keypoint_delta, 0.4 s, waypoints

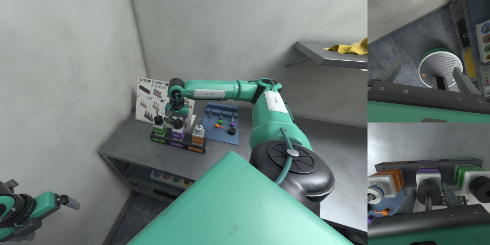R -30 467 467, 0 100 0, -99 0 15, 56. L -422 511 65, 0 100 0, 77 0 64, 110. Base. Head -40 44. Camera 630, 0 70 72, 100 0 0

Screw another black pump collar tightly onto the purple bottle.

R500500500487500502514500498 L500500500 B500500500
